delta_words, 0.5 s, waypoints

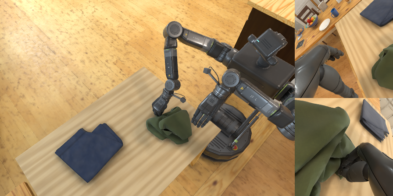R 76 1188 630, 0 100 0, -72 0 -69, 0, tips 15 42 125, 22 53 126, 3 49 125, -12 47 122, -27 49 110. L 250 881 466, 0 100 0, 72 0 69, 96, tips 15 12 123, 21 -106 124, 4 -106 125, -13 -107 122, -28 -104 102. Base. Camera 1965, 0 85 53, 100 1 0

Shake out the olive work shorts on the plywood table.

R left 9 down 2 away 23 tipaway 0 open 1t506545472i497473486m502489494r500501500l500500500 L right 0 tipaway 0 B500500500
